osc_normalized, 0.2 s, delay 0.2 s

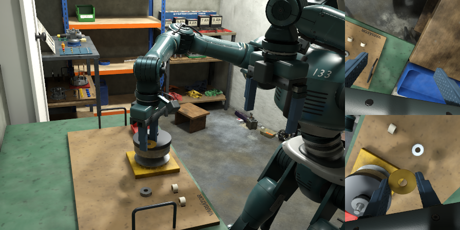R 537 -122 150, -1 -1 -100, 82 57 -1, 43. L 402 166 325, 1 0 -100, 0 100 0, 110. Base. Camera 884 618 599, -45 -79 -41, -88 48 4

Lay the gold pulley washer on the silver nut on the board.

[0.047, 0.071, -0.228, 0.000, 0.000, 0.000, 0.40, 0.000, 0.000, 0.000, 0.000, 0.000, 0.000, -1.00, 0.000, 0.000, 0.000]
